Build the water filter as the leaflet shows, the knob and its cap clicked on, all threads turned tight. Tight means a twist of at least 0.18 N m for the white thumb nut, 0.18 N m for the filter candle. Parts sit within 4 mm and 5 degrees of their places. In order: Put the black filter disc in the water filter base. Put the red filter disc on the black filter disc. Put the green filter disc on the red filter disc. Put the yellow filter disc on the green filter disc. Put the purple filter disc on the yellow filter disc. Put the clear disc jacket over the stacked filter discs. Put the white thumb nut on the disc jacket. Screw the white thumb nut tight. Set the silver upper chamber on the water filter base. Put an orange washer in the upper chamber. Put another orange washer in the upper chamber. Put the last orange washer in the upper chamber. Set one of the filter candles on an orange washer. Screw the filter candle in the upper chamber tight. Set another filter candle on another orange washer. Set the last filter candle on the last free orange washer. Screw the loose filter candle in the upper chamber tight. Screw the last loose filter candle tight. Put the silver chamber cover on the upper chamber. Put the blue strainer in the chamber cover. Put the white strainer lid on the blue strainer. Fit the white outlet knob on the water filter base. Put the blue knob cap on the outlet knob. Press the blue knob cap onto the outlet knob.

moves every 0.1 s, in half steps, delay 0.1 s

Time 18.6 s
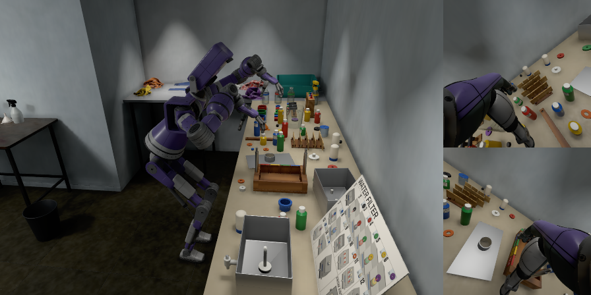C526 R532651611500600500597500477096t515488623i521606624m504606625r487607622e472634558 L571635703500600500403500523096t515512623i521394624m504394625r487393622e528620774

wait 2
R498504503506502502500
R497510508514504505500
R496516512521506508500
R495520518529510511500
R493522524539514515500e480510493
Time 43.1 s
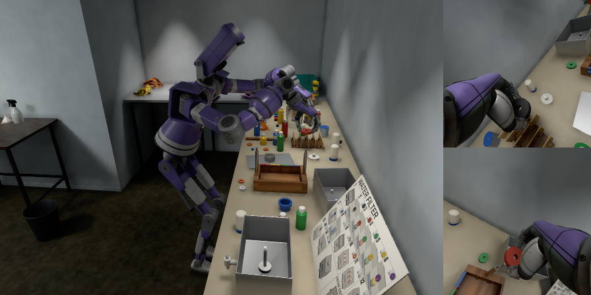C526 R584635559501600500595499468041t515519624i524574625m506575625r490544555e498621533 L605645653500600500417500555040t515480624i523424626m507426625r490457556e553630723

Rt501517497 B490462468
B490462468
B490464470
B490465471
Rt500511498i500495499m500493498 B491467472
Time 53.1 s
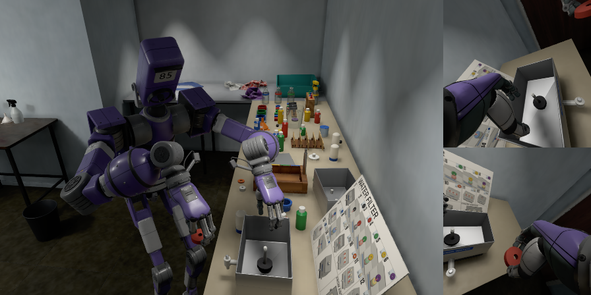C526 R485641410500600500559500419040t515519624i524574625m506575625r490544555e404624436 L530654449500600499460501592063t515492624i524414626m506415625r490460566e541635541

R610544548500494500500e590508521 L525448618502492501500
R612546549500494500500e591506530 L527448619502492501500e529468598
R609542547498494499500e590506536 L526450616502490501500e522462598
R604544546498494499500e586508541 L526448616502490501500
R590548539e575510543 L525450615503490502500
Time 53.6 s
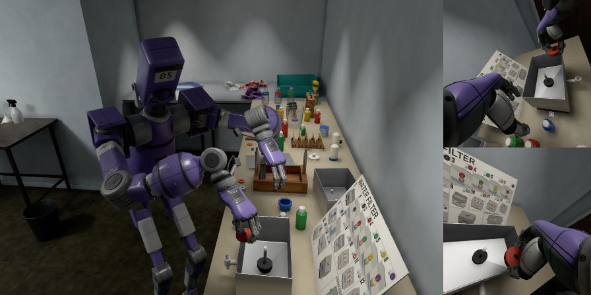C526 R515653423499600500563500422040t515519624i524574625m506575625r490544555e428626444 L536640480500600499452501588063t515492624i524414626m506415625r490460566e548627567

R559552524e546516532 L525448618502490501500
R523550509500498497500 L525448615502492501500
R502534501 L524450609502492501500
R498510499 L522454601502492501500
L519462584502494501500
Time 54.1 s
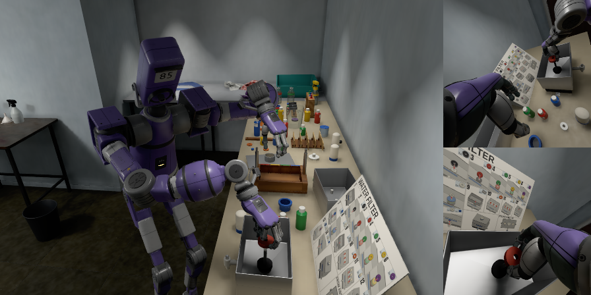C526 R525664428500600500564500424040t515519624i524574625m506575625r490544555e434630449 L543626511500600499445501584063t515492624i524414626m506415625r490460566e542612599

L514472564502496501500
L509484533
L503494510500498500500
hold
hold
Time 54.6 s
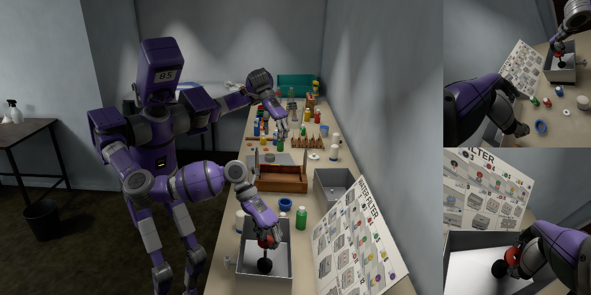C526 R525664427500600500564500424040t515519624i524574625m506575625r490544555e434630449 L545621522500600500443500582063t515492624i524414626m506415625r490460566e536606610

hold
hold
R500502500
R500506500
R497510500
R497510500
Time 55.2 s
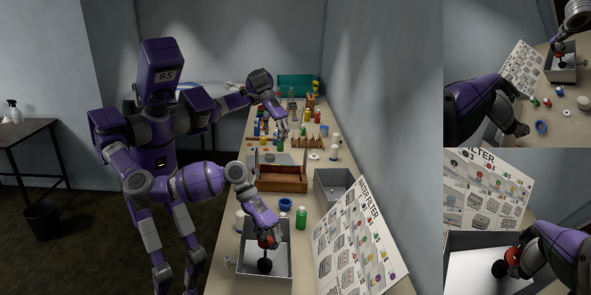C526 R525665428500600500564500424040t515519624i524574625m506575625r490544555e434630449 L545621522500600500443500582063t515492624i524414626m506415625r490460566e536606609

R500510500
R500508500
R500508500
R500506500
R500506500
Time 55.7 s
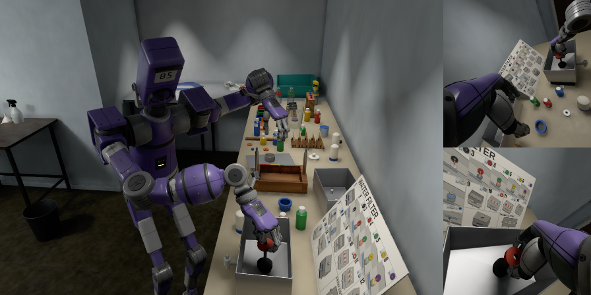C526 R525667428500600500564500424040t515519624i524574625m506575625r490544555e434631449 L545621522500600500443500582063t515492624i524414626m506415625r490460566e536606609

R500508500
R500510500
R500510500
R500508500
hold
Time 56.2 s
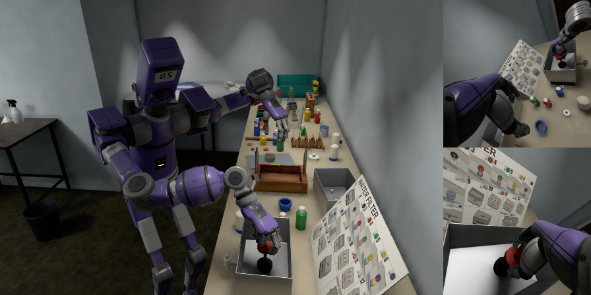C526 R525670428500600500564500424040t515519624i524574625m506575625r490544555e433633449 L545621522500600500443500582063t515492624i524414626m506415625r490460566e536606609

hold
hold
R500526500
R500554500
R500564500
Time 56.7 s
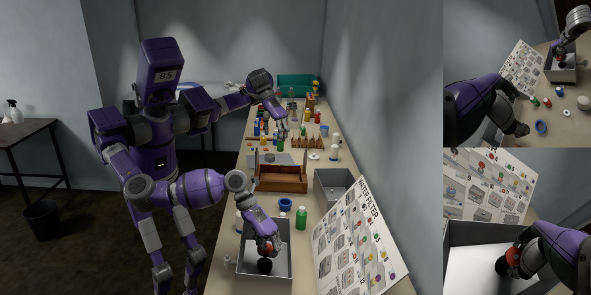C526 R525676428500600500564500424040t515519624i524574625m506575625r490544555e433636450 L545621522500600500443500582063t515492624i524414626m506415625r490460566e536606609

R500556500
R499534502
R499512502
hold
hold
Rt501509498i499496499m500495499 L525514520
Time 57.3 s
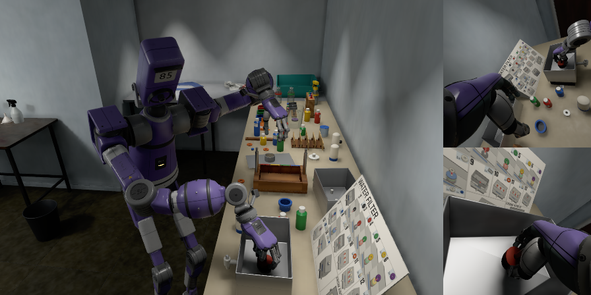C526 R525684428500600500564500424040t515519624i524574625m506575625r490544555e433639451 L545621522500600500443500582063t515492624i524414626m506415625r490460566e536606609

Rt500499500i500499500m500499500 L553528542500498500500e444456566
Ri500501500m500501500 L576538563500496500500e436460567
R500494500t500499500i500502500m500502500 L590544570
R500468500t500498500i500502500m500502500e501478491 L597548575500496500500
R500432500t500497500i500503500m500503500 L593546573
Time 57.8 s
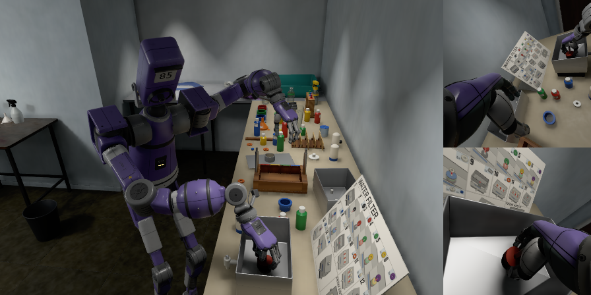C526 R525683428500600500564500424044t515517624i524576625m506577625r490544555e433638451 L563630535499600500441499581063t515492624i524414626m506415625r490460566e522597624

R500402500t500495500i500505500m500505500r500498504 L597546575500496497500
R492390497m500503500r500497506 L597548575501496498500
R464402489m500502500r500498507 L593548573501496498500
R429426480r500499506 L595548574501496498500
R400464472r500499505e416496456 L593546573501496498500
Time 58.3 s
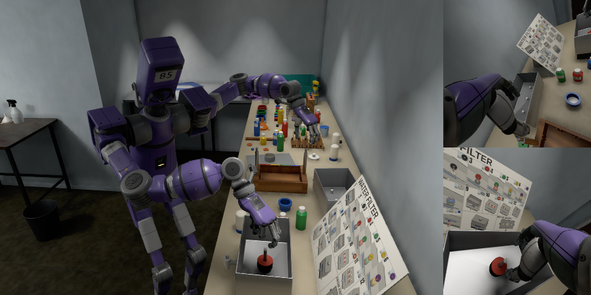C526 R520658426501600500564499424053t515513624i524581625m506581625r490541562e428628445 L588643556500600500438500579063t515492624i524414626m506415625r490460566e521598625

R385494466500502503500e395508458 L592552571501496498500
R380510465e388516468 L578570559501496498500
R379512467e384518477 L561590545
R378512466e383514486 L536606525
R379514467e384508495 L513610509
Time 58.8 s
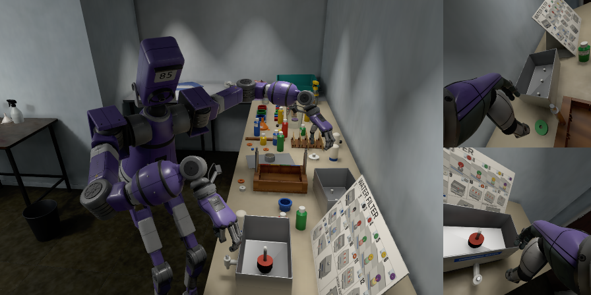C526 R489656417500600499564499423054t515512624i524581625m506581625r490540566e397631437 L609662572500600500436500577063t515492624i524414626m506415625r490460566e529606619

R386512467e388502503 L500592500
R392512469502502501500e395498510 L498570499
R414506476 L498536499
R437504483
R467504492
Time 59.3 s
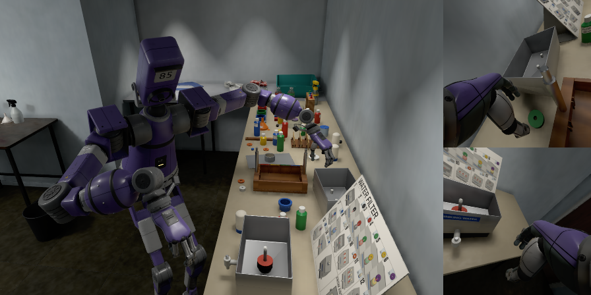C526 R462658409500600500563500422054t515512624i524581625m506581625r490540566e373631439 L609681573500600500436500577063t515492624i524414626m506415625r490460566e531608617

L501500498
hold
hold
hold
hold
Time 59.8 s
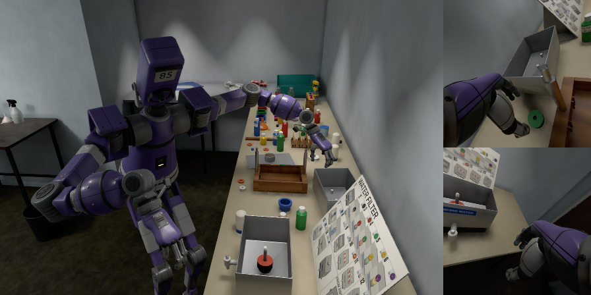C526 R459659409500600500563500422054t515512624i524581625m506581625r490540566e371631439 L610681573500600501436500577063t515492624i524414626m506415625r490460566e531608617

L497524498
L496546495497498500500
L498554496
L500552500500500500500
L500552500
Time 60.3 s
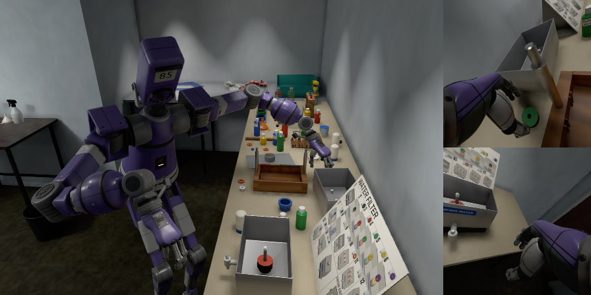C526 R459659409500600500563500422054t515512624i524581625m506581625r490540566e371631439 L609691572500600499435500576063t515492624i524414626m506415625r490460566e533611614

L500552500
L500550500
L500544500
L500528500
hold
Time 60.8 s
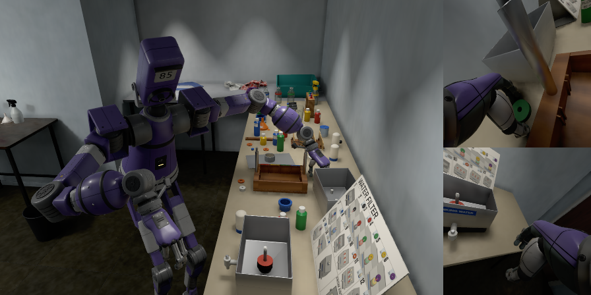C526 R459659409500600500563500422054t515512624i524581625m506581625r490540566e371631439 L609703572500600500436500576063t515492624i524414626m506415625r490460566e536615610

hold
hold
Lt500494500i500504499m500506500
Lt500489500i500509500m500511500
Lt500488500i500511500m500512500
Lt500494500m500503500
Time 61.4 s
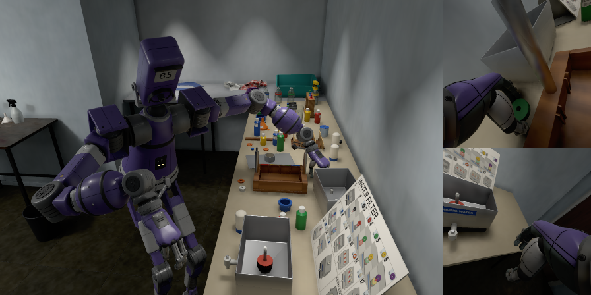C526 R459659409500600500563500422054t515512624i524581625m506581625r490540566e371631439 L609703572500600500435500576046t515483624i524422626m506424625r490460566e536615610

Lt500496499i500502499m500502499r500500499
Lt500490498i499503499m500505498r500500497
Lt501484497i499506499m500508498
Li499507499r500500497
L500480500t501484497i499509499m500509498r500500497
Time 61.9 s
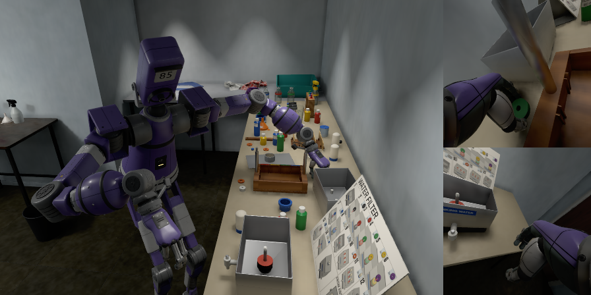C526 R459659409500600500563500422054t515512624i524581625m506581625r490540566e371631439 L609703572500600500435500576041t515481624i523424625m506424625r490460563e536615610

L500446500m500510498
L500410500t501484497r500500497
L498382499r500499497
L500372500
L500364500e476478527
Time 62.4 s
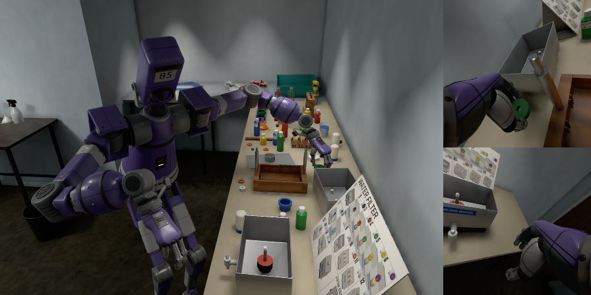C526 R459659409500600500563500422054t515512624i524581625m506581625r490540566e371631439 L609678572500600500435500576041t515481624i523425625m506425625r490459558e530607618

L500366500t501483497r500499498
L500366500
L491380484
L475394458500502500500r500499499
L457430429500506500500
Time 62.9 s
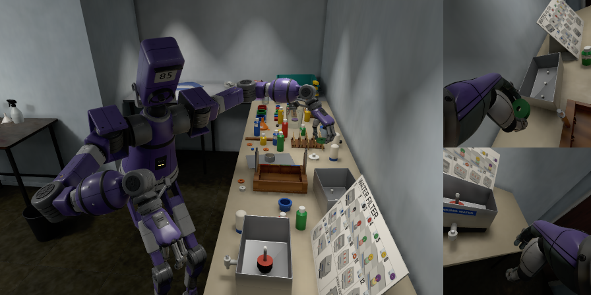C526 R459659409500600500563500422054t515512624i524581625m506581625r490540566e372631439 L607645568500600500436500577041t515481624i523425625m506425625r490458556e527603620

L443474404500508500500
L434506388499508502500
L432516384499508502500
L432516384499510502500
L434514385500508500500
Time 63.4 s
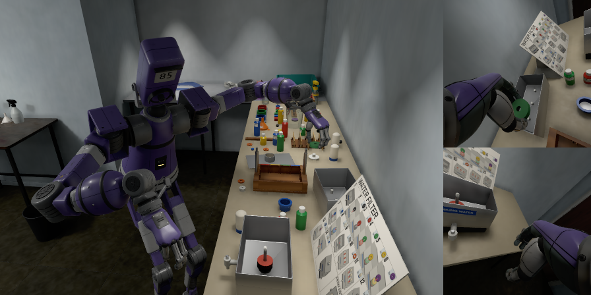C526 R459659409500600500563500422054t515512624i524581625m506581625r490540566e372631439 L590643539500600500442500581041t515481624i523425625m506425625r490457556e531604617

L430514383500508500500
L433514387499508502500
L430516383497510500500
L432516384498508499500
L433514387500508500500e540538408
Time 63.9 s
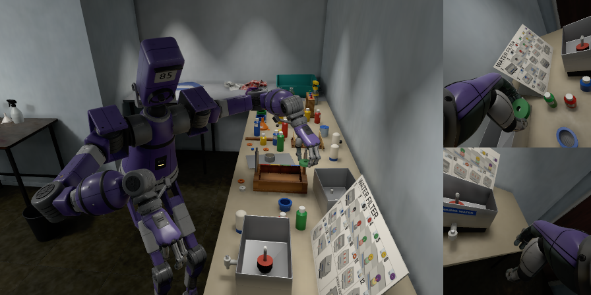C526 R459659409500600500563500422054t515512624i524581625m506581625r490540566e372631439 L571648508500600500448500585041t515481624i523425625m506425625r490457556e542614600

L433512387500508500500
L430512383500510500500
L430516383500508500500
L432514384498508499500
L433514387498508499500
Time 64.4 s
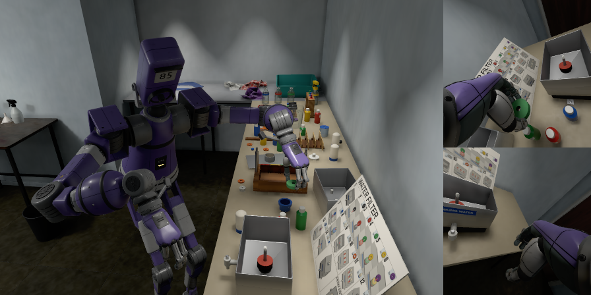C526 R459659409500600500563500422054t515512624i524581625m506581625r490540566e372631439 L553651476500600500455500589041t515481624i523425625m506425625r490457556e548624570

L431516389500508500500e491516384
L429514385500508500500
L432514384498508499500
L432514384497508500500
L433516390497508500500
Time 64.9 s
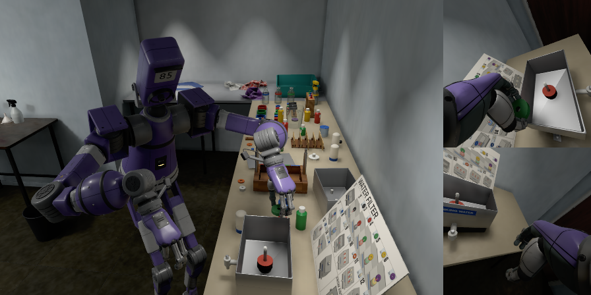C526 R459659409500600500563500422054t515512624i524581625m506581625r490540566e372631439 L535655445500600500461500592040t515481624i523426625m506425625r490457556e542627539

L434516393498508499500e449496398
L451528417500508500500
L474544453
L493546485
L501524498t499484496i500505499
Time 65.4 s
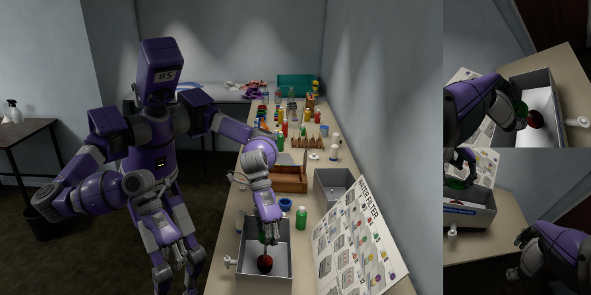C526 R459659409500600500563500422054t515512624i524581625m506581625r490540566e371631439 L524664427500600501466499594039t516480624i523427625m506425625r490457556e533630522

L502506501
hold
hold
hold
hold
L502498501
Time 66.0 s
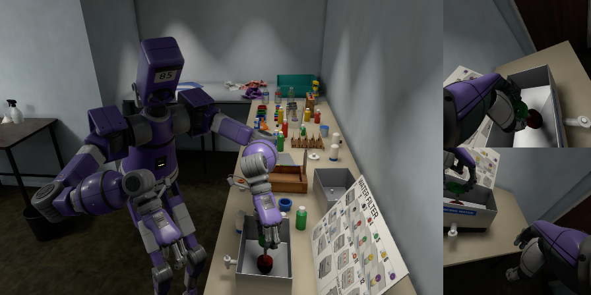C526 R459659409500600500563500422054t515512624i524581625m506581625r490540566e371631439 L524664428500600500466500594039t514480624i524428625m506425625r490457556e533630523

hold
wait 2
L495502497
L490504493t501484497i500504499m500511497
L492504494
hold
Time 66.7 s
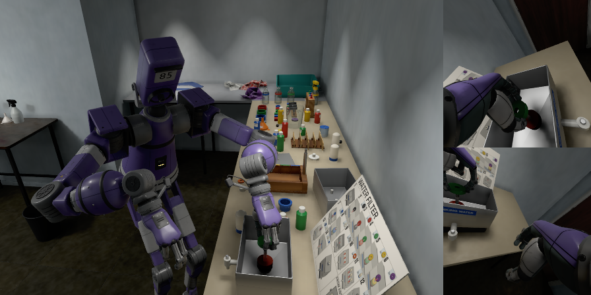C526 R459659409500600500563500422054t515512624i524581625m506581625r490540566e371631439 L523665427500600500466500594039t515480624i524428625m506425625r490457556e532630522

hold
hold
L501504498
L501508498
L501510498
L500510500
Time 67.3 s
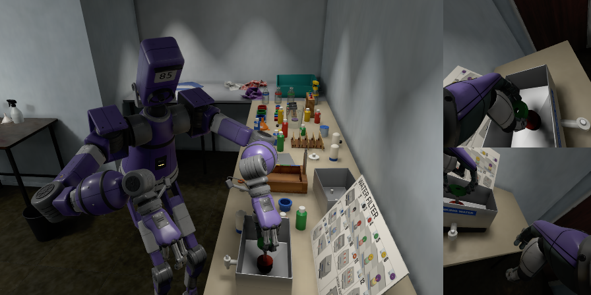C526 R459659409500600500563500422054t515512624i524581625m506581625r490540566e371631439 L523666426500600500466500594039t515480624i524428625m506425625r490457556e532631522

L500508500
L500506500
L500506500
L500508500
L500510500
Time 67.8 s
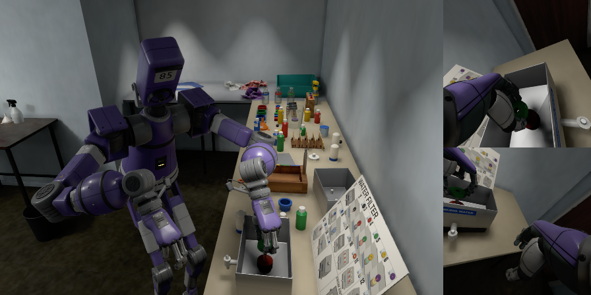C526 R459659409500600500563500422054t515512624i524581625m506581625r490540566e371631439 L524668426500600500466500594039t515480624i524428625m506425625r490457556e532632522

L500510500
L500506500t502484497
L500504500
hold
hold
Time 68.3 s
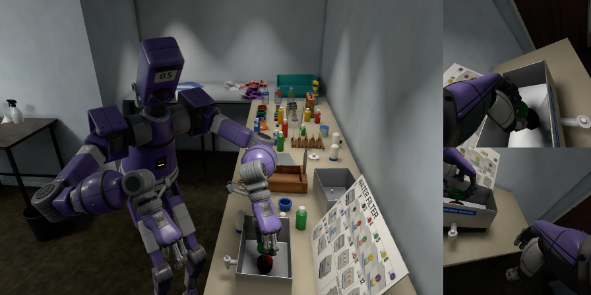C526 R459659409500600500563500422054t515512624i524581625m506581625r490540566e371631439 L524670426500600500466500594039t516480624i524427625m506425625r490457556e532633522

hold
L500522500
L500542500
L500550500
L500544500
L500528500
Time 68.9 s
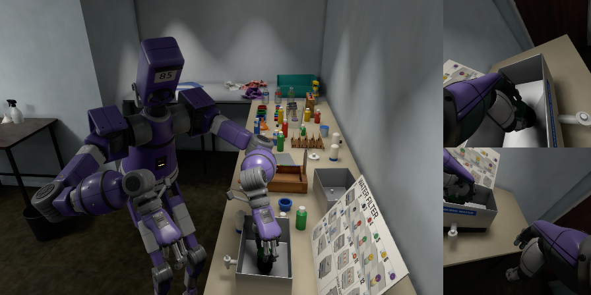C526 R459659409500600500563500422054t515512624i524581625m506581625r490540566e371631439 L524678426500600500466500594039t516480624i524427625m506425625r490457556e531638523

hold
hold
R500474500500502500500t500497500i500503500m500503500 Lt500488498i499503500m499508498
R500448500500506500500t500496500i500504500m500504500 Lt500496499i500501500m500503499
R500430500500508500500 Lt500501500i500499500m500499500
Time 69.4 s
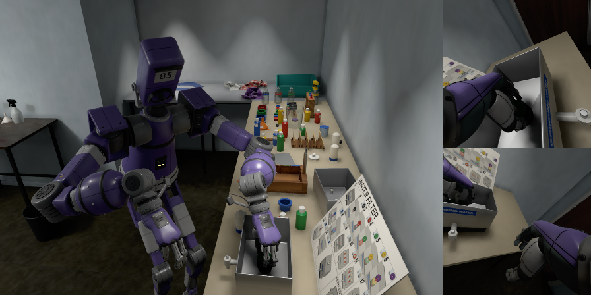C526 R459655409500600500562500422056t515511624i524583625m506583625r490540566e373629438 L524680426500600500466500594039t516480624i524427625m506425625r490457556e531638523

R500430500500510500500 L500496500t500501500i500499500
R501436498500508500500 L500470500t500502500i500498500m500498500
R500454500500506500500 L502438501t500502500i500497500m500498500e511466498
R500474500 L514416515500502500500t500506500i500494500m500494500r500501501e523456509
L529416535501508498500t499509500i500490500m500492500r500501505e532460527
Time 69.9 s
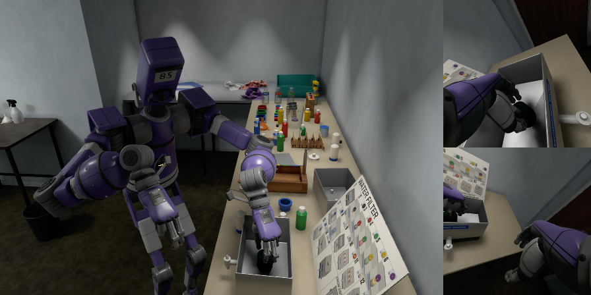C526 R459639409500600500556500417061t515509624i524585625m506585625r490540566e377623436 L524672427500600500466500594045t516483624i524424625m506422625r490457556e533632524

L551430560500514500500e543470554
L567448576500518500500r500501505
L572462585502518501500r500501505
L572464585502518501500r500501505
L570464581500518500500
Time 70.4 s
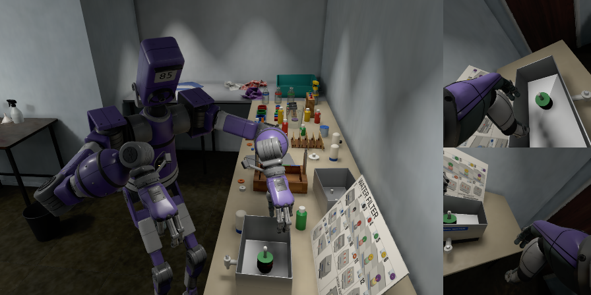C526 R459639409500600500557500418061t515509624i524585625m506585625r490540566e377623436 L539656445500600500479500598062t515492624i524415625m506415625r490459563e544627543

L562468572500516500500
L550474557502514501500
L539482542502510501500
R500500500 L520490521
hold
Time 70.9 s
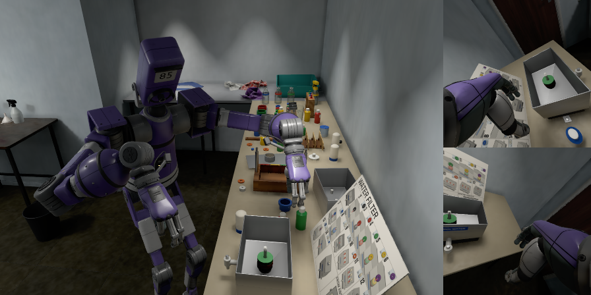C526 R459639409500600500557500418061t515509624i524585625m506585625r490540566e377623436 L553649461500600500492500600062t515492624i524415625m506415625r490459566e547624555

hold
hold
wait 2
L498502499
hold
hold
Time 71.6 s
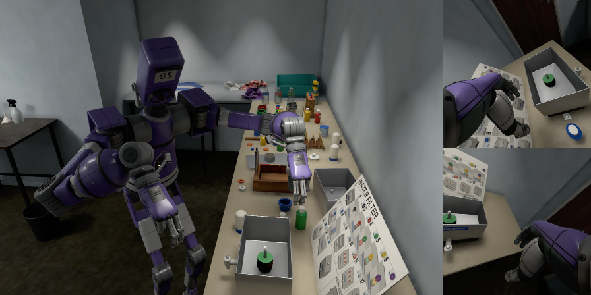C526 R459639409500600500557500418061t515509624i524585625m506585625r490540566e377623436 L553649461500600500492500600062t515492624i524415625m506415625r490459566e547624555

hold
B499501501
B495504504
B490509507
B484513511
B478517515
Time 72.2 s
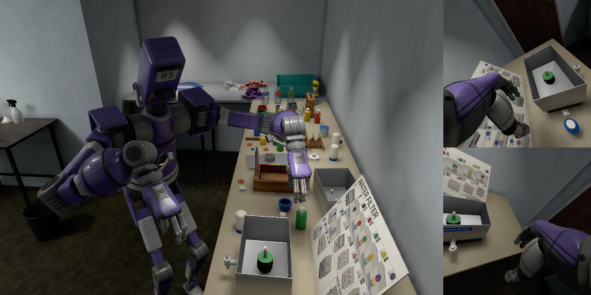C526 R462639414500600500558500419061t515509624i524585625m506585625r490540566e380623440 L555649468500600500490500599062t515492624i524415625m506415625r490459566e548624562

B473521519
B470525521
B466528524
B461531527
B459532529
